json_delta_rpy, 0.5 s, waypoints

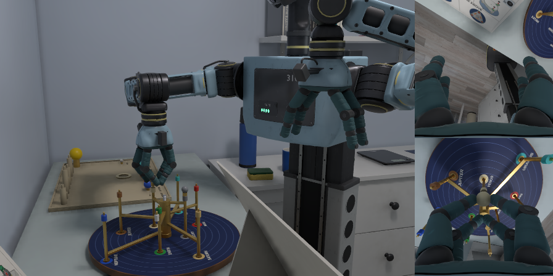R 444 -134 151, 0 0 -100, -98 22 0, 16, tips 19 -16 130, 19 15 130, -19 4 131, -19 -7 130. L 371 263 307, 0 0 -100, 0 -100 0, 112, tips 19 66 131, 19 -66 131, -19 -66 131, -19 66 131. Base. Camera 1007 615 448, -69 -70 -21, -71 70 0

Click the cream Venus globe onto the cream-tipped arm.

{"right": {"position": {"x": -0.1, "y": -0.4, "z": -3.5}, "rotation": {"roll": -0.2, "pitch": 0.4, "yaw": -0.1}, "grip": 0.01, "thumb": {"thumb_x": 0.0, "thumb_y": 8.4, "thumb_z": -3.1}, "index": {"index_x": 0.0, "index_y": -15.0, "index_z": -6.0}, "middle": {"middle_x": 0.0, "middle_y": -14.6, "middle_z": -7.5}, "ring": {"ring_x": 0.0, "ring_y": 14.9, "ring_z": -7.2}}, "left": {"position": {"x": 0.0, "y": 0.4, "z": -0.1}, "rotation": {"roll": 0.0, "pitch": -0.1, "yaw": 0.0}}, "base": {"forward": -0.3, "left": 0.2, "turn_left": 0.0}}
